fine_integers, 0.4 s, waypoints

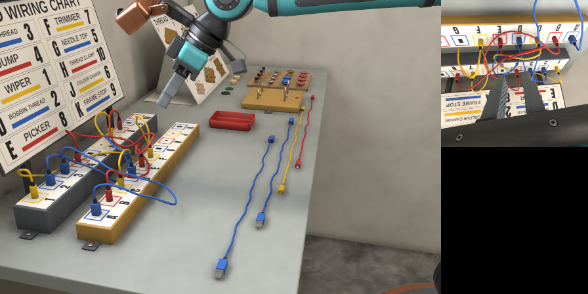R 703 112 197, 53 16 -84, -30 95 -1, 22. Base. Camera 359 843 455, 28 -87 -41, -95 -31 0
70303,11166,19655,-3918,25348,1052,2202,0,0,0

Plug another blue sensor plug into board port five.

63872,3618,19985,-11166,27853,790,2202,-15,-30,-8
